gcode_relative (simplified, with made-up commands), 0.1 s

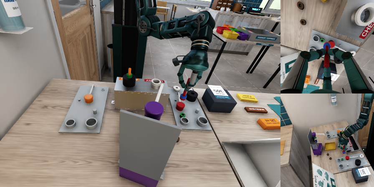R 439 209 171, 1 0 -100, -96 28 -1, 7, tips 0 -13 152, 9 5 152, -10 6 152. Base. Camera 898 -80 505, -77 15 -62, 12 99 10

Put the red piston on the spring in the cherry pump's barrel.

G91 G1 X-9.6 Y-16.4 Z13.8 A-0.1 B0.0 C-1.1 S0.0
